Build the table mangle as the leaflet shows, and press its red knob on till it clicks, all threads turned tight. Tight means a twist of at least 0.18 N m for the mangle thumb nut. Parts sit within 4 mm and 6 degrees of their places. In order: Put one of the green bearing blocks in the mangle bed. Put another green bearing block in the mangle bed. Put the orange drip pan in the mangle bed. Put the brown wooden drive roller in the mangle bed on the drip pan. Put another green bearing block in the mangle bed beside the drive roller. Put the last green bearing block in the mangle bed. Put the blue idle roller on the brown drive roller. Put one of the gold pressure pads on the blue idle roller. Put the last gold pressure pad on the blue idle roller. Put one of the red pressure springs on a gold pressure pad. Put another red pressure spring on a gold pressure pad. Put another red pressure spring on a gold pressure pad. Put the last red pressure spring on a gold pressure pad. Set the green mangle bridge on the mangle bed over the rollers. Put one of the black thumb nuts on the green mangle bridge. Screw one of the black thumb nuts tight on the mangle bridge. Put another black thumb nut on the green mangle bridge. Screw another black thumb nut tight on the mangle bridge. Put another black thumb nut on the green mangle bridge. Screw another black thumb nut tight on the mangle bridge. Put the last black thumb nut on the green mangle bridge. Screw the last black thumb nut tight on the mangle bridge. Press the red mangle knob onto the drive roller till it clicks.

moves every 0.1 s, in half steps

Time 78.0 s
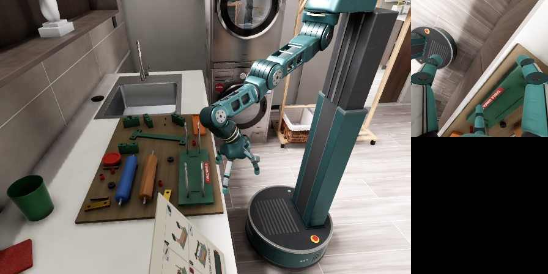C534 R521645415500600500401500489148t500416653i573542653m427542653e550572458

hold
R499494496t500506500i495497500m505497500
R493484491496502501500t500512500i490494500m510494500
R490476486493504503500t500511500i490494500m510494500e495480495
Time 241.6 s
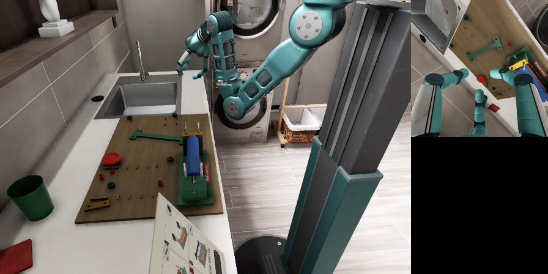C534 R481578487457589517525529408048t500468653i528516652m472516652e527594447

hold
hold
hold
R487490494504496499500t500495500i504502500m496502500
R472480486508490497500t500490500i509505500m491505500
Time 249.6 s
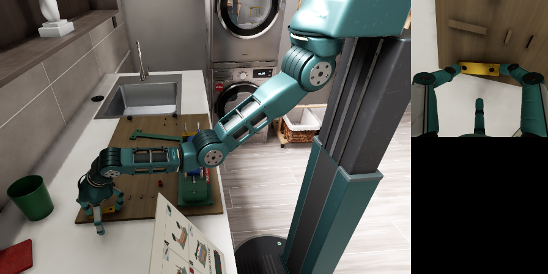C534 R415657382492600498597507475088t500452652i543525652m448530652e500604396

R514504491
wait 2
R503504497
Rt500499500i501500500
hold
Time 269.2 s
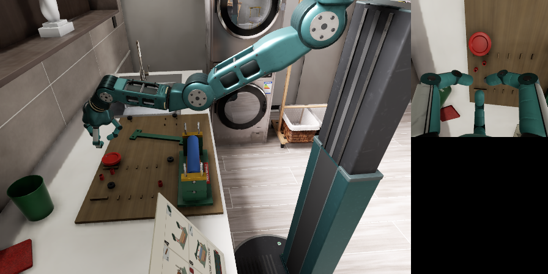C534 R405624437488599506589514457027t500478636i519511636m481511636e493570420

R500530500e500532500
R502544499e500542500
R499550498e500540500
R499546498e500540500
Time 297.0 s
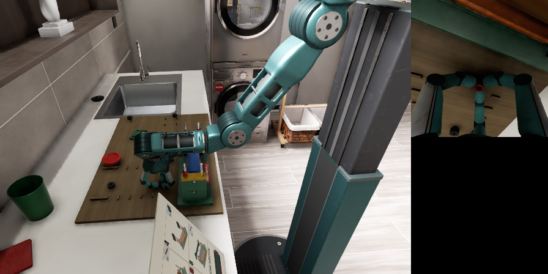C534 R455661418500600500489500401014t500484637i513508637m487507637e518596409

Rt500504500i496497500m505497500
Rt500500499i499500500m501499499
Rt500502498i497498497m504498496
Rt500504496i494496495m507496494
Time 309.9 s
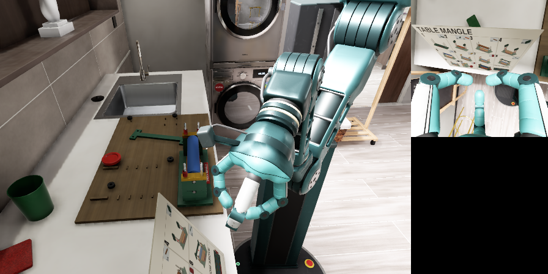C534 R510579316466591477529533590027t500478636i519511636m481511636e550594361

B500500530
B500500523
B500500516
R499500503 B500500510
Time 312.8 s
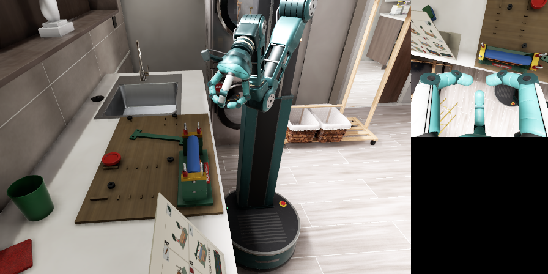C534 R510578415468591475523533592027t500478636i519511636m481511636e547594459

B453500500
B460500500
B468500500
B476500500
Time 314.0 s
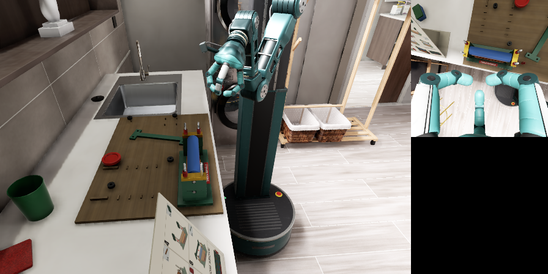C534 R508579434468591475523533592027t500478636i519511636m481511636e545594480

B500500497
B500500491
B500500483
B500500476
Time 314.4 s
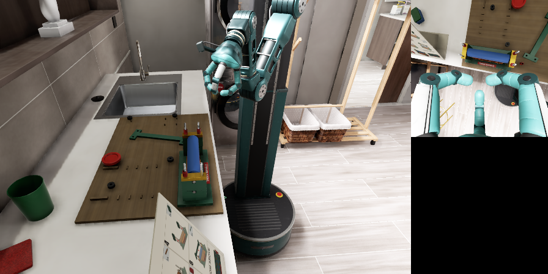C534 R505579435467591476526533591027t500478636i519511636m481511636e544594481

B500500470
R499500503 B500500463
B500500457
R498500501 B500500451
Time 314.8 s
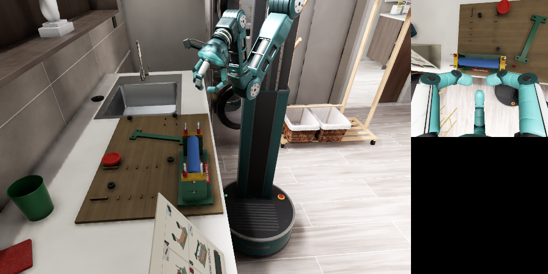C534 R494579445465591480536533587027t500478636i519511636m481511636e538594485

B500500446
B500500440
B500500435
B500500430
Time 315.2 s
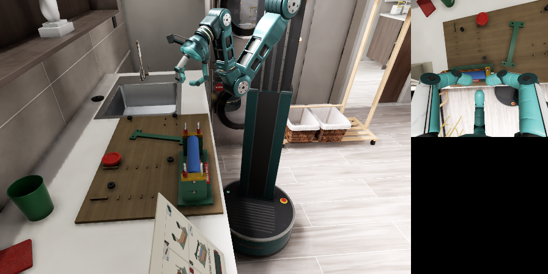C534 R478579461462591487551533579027t500478636i519511636m481511636e529594493

B500500427
B500500424
B500500421
B500500418
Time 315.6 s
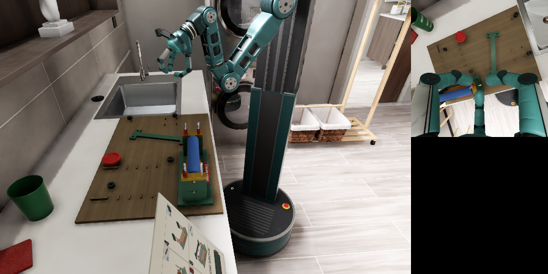C534 R463579486460591496568533565027t500478636i519511636m481511636e520594504

R500500503 B500500415
B500500414
B500500414
B500500414
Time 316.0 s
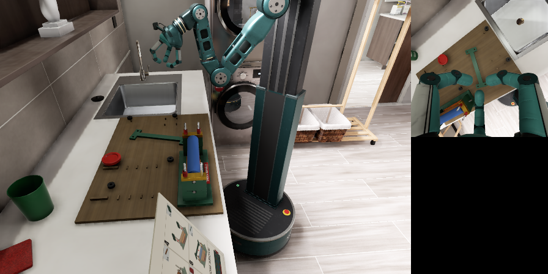C534 R454579517460591506582533546027t500478636i519511636m481511636e514594520

B500500414
B500500415
B500500417
B500500419
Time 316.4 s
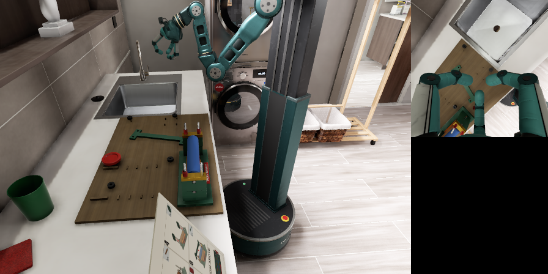C534 R452579548463591516591533524027t500478636i519511636m481511636e511594536

B500500422
B500500425
B500500429
B500500434
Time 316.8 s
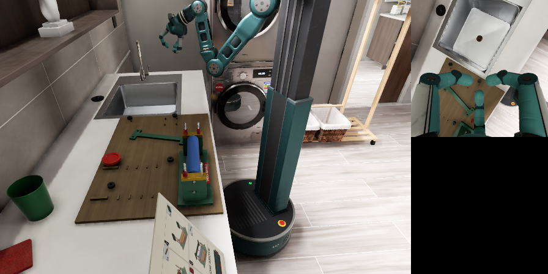C534 R458579575467591524594533504027t500478636i519511636m481511636e513594551

R500500498 B500500438
B500500444
B500500449
B500500455
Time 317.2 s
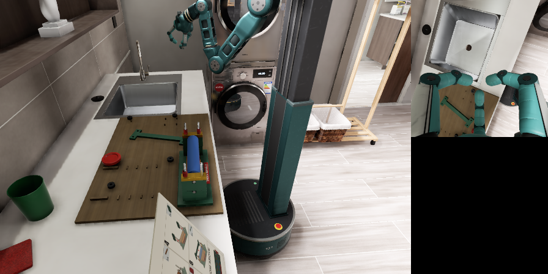C534 R465579594471591529594533488027t500478636i519511636m481511636e516594562

R500498498 B500500461
B500500468
B500500475
R499500498 B500500482
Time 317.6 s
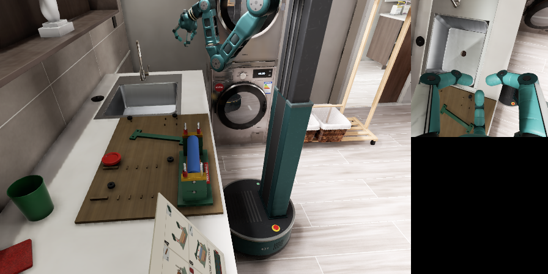C534 R471579604474591531592533480027t500478636i519511636m481511636e518594568

B500500489
B500500495
R499500498
hold
hold
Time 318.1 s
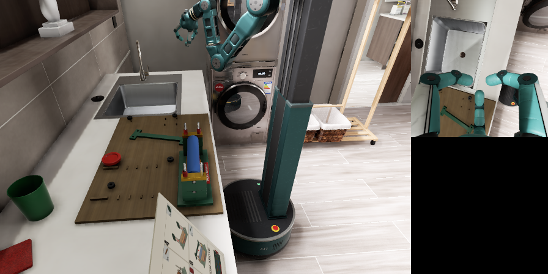C534 R471579605475591532592533478027t500478636i519511636m481511636e519594569

hold
E507499
E530499
E563498
E596498
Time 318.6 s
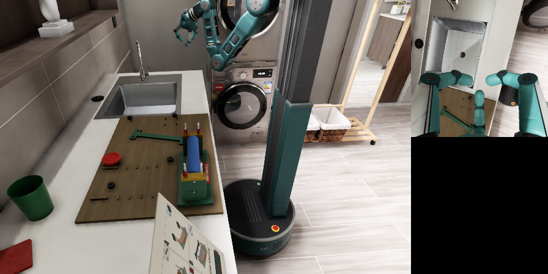C534 R471579605475591532592533479027t500478636i519511636m481511636e519594569

E621497
E632497
E627497
E606497
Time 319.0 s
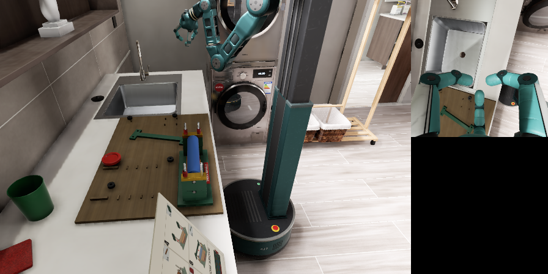C534 R471579605475591532592533479027t500478636i519511636m481511636e519594569

E572498
hold
hold
hold
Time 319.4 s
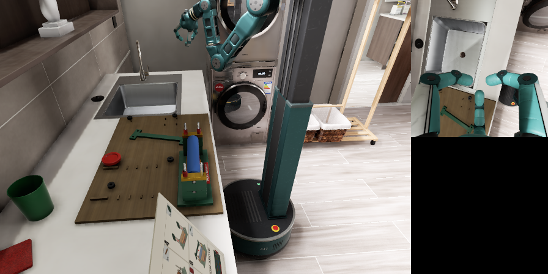C534 R471579605475591532592533479027t500478636i519511636m481511636e519594569

hold
hold
hold
R498500496
R488498486500496500500
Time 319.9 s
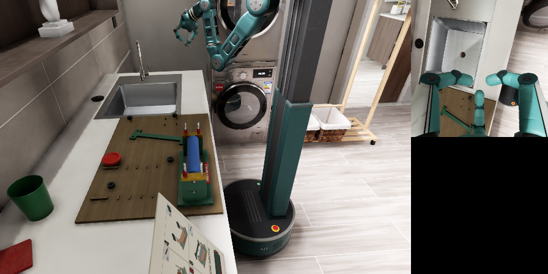C534 R471579604475591532592533479027t500478636i519511636m481511636e519594569

R473496472498490499500
R457506451497484498500
R448520431495478497500
R443534409493474496500
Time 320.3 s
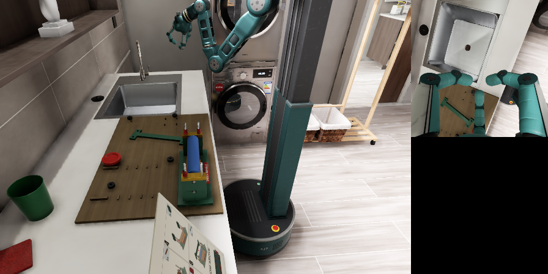C534 R462581593473593526595531490027t500478636i519511636m481511636e515594564

R442542395491470495500
R448550385492468493500
R456554383494468491500
R465554381494468491500
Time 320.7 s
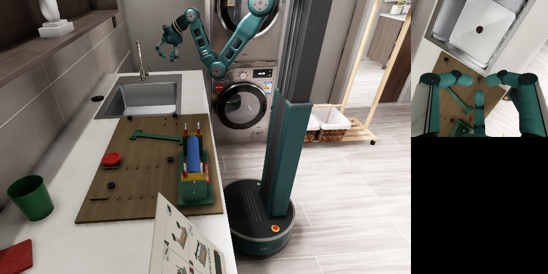C534 R451592568474595515596525511027t500478636i519511636m481511636e515597552

R473556378494470491500
R486560377494470491500
R494562375494470491500
R505562377494468491500
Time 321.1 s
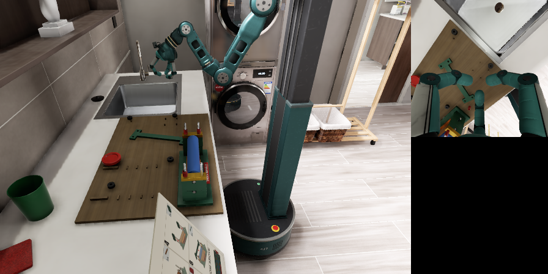C534 R448605541478597506593519531027t500478636i519511636m481511636e519601541

R512562379496470491500
R522566382496470491500
R532568386497470489500
R541568389497470489500
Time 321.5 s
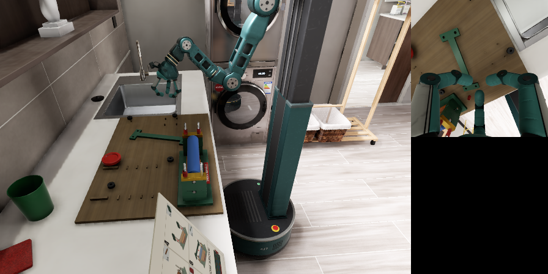C534 R454619516486599500585512551027t500478636i519511636m481511636e527605533

R551568393499470490500
R561570399499470490500
R567574405500470488500
R572574415502472489500
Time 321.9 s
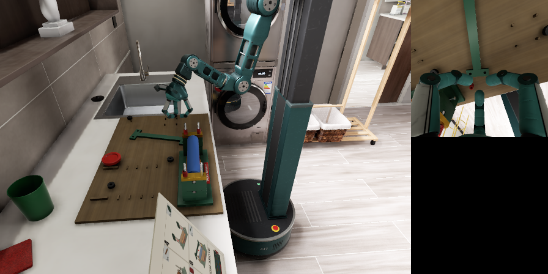C534 R467635494494600499572505569027t500478636i519511636m481511636e537607529

R572570427501474491500
R566564444500478493500
R555556459501482494500
R540544473500488496500
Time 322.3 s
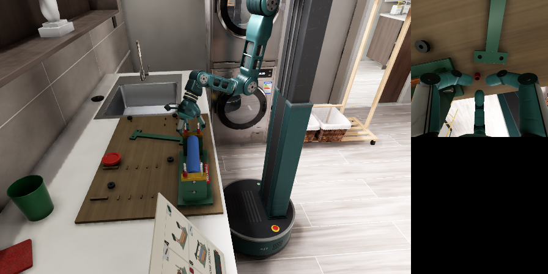C534 R481648483499600500561500579027t500478636i519511636m481511636e546609529

R525532485499494497500
R510516495
R503506499
R500500500500500500500
hold
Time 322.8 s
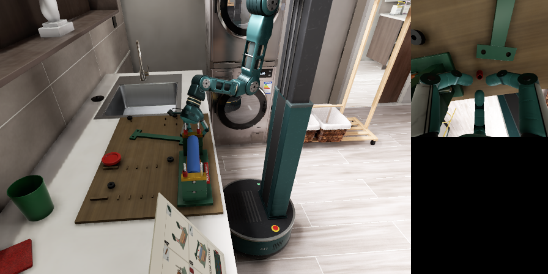C534 R483651482500600500560500580027t500478636i519511636m481511636e548609530

R500502500
R502524501500498500500
R504544500
R504548500
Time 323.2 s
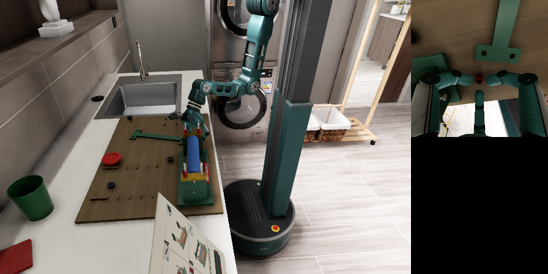C534 R484657482500600500559500581027t500478636i519511636m481511636e549610531

R500538500
R500522500
hold
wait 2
Rt500505500i496498500m504498500
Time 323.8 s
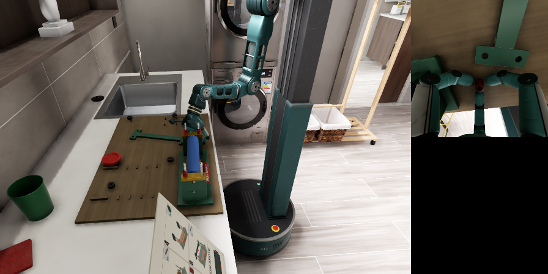C534 R484661482500600500559500581027t500478636i519511636m481511636e549610531

hold
Rt500505500m504498500
Rt500504500i496498500m504497500
Ri496498500m504498500
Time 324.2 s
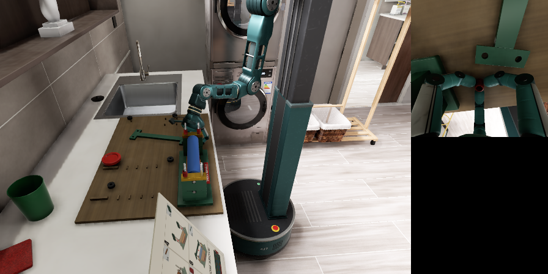C534 R484661482500600500559500581016t500484636i515508636m485508637e549610531

Rt500503501i496498501m504497500
Rt500504500i499499500m502499500
Rt500501499i498499498m503499498
Rt500502497i495497495m506497495
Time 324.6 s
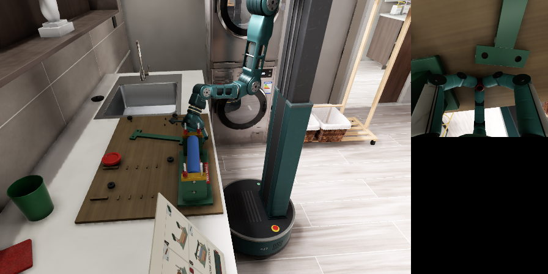C534 R484661482500600500559500581012t500486637i513507636m488507637e549610531

Rt500504496i492495494m508495494
Rm507496495
Ri493496496
hold
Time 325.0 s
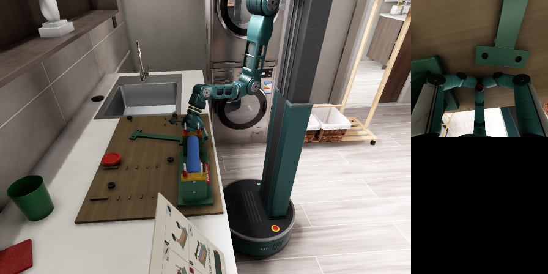C534 R484661482500600500559500581011t500486635i512507636m488507636e549610531

hold
R500480500
R496460500
R476444493497502505500
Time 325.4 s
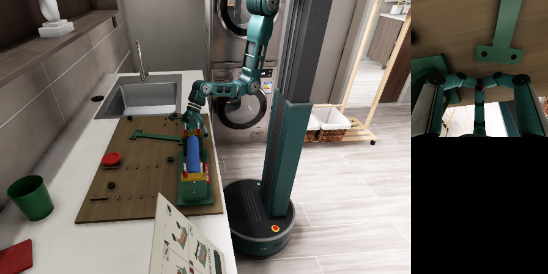C534 R483656481499600500559501581011t500486635i512507636m488507636e549610531

R457434486496506511500
R439418482495508516500
R429406478496508519500
R427396477495510520500
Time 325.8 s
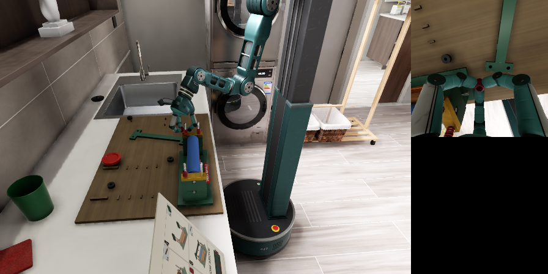C534 R469637477487599496563511577011t500486635i512507636m488507636e541608526

R433392476496510519500
R449392460503506511500
R471400440508500502500
R509440412516486489500
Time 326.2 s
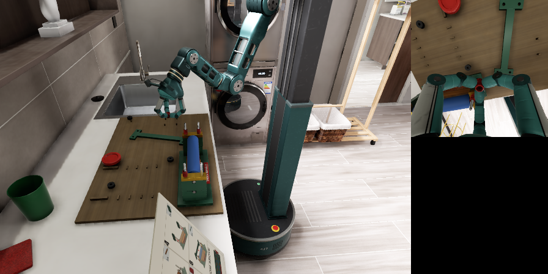C534 R460616467481598499564513576011t500486635i512507636m488507636e527602515

R545482391522472476500
R567508386520464470500
R576514389515462472500
R580514392511464474500
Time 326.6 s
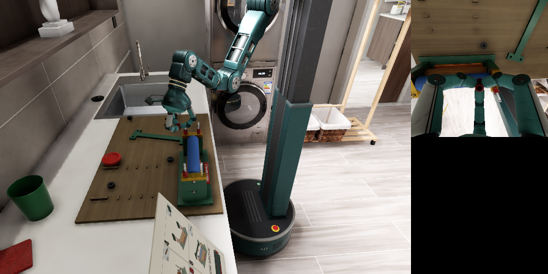C534 R475617444501599511542489590011t500486635i512507636m488507636e521592498

R577508392506466478500
R571498391500468481500
R564488387496472484500
R547478388489480491500
